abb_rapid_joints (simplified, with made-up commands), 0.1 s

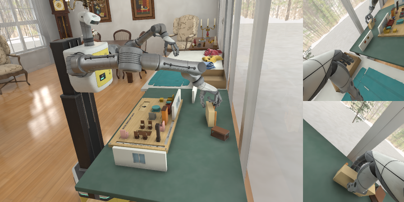R joints 93 41 -100 62 -93 42 -139, 802 -118 84, 0 0 -100, 99 13 0, 42, tips 14 22 134, 26 80 135, 7 80 135, -11 43 71. L joints -6 81 34 115 99 -83 -8, 473 541 236, 0 0 -100, -87 50 0, 104, tips 9 10 133, 25 -112 135, 7 -113 135, -11 -113 131. Torso joints 637. Base. Camera 786 -1186 596, -26 87 -41, 97 25 -8
T_ROB_R: MoveAbsJ [93.2,41.4,-99.9,62.2,-93.4,42.3,-139.3], v10, fine, tool0;
T_ROB_R: g_MoveTo 42.3;
T_ROB_R: Set_thumb [13.9,21.6,133.7];
T_ROB_R: Set_index [25.8,80.0,135.5];
T_ROB_R: Set_middle [7.0,80.3,135.5];
T_ROB_R: Set_ring [-10.6,43.3,71.2];
T_ROB_L: MoveAbsJ [-5.6,81.1,34.2,114.9,99.0,-82.9,-7.6], v10, fine, tool0;
T_ROB_L: g_MoveTo 103.7;
T_ROB_L: Set_thumb [8.8,10.0,133.1];
T_ROB_L: Set_index [24.9,-112.4,134.9];
T_ROB_L: Set_middle [6.5,-112.6,135.3];
T_ROB_L: Set_ring [-11.3,-113.2,131.3];
Set_torso [637.0];
Set_base [0.0,0.0,0.0];

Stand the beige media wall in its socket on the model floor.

T_ROB_R: g_MoveTo 34.1;
T_ROB_R: Set_thumb [14.9,25.6,134.7];
T_ROB_R: Set_index [25.8,75.0,135.5];
T_ROB_R: Set_middle [7.0,75.3,135.5];
T_ROB_R: Set_ring [-10.5,43.4,70.7];
T_ROB_L: Set_thumb [8.8,9.9,133.1];
Set_base [-0.1,0.0,0.0];
